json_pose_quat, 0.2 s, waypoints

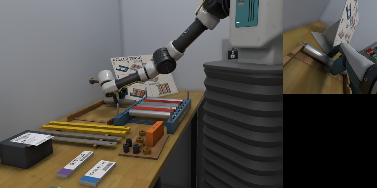R 240 -709 30, -23 -18 -96, -74 -61 29, 37, tips 15 21 124, 23 73 125, 6 73 126, -10 40 66, -22 39 60. Base. Camera 768 564 380, -46 -86 -22, -88 47 -4
{"arm": {"position": [0.240, -0.709, 0.030], "rotation": [0.133, 0.895, -0.421, -0.065], "gripper": 0.037, "thumb": [0.015, 0.021, 0.124], "index": [0.023, 0.073, 0.125], "middle": [0.006, 0.073, 0.126], "ring": [-0.010, 0.040, 0.066], "little": [-0.022, 0.039, 0.060]}, "base": [0.000, 0.000, 0.000]}

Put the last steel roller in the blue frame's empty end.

{"arm": {"position": [0.238, -0.710, 0.031], "thumb": [0.016, 0.020, 0.124], "index": [0.023, 0.073, 0.126], "little": [-0.021, 0.039, 0.060]}}
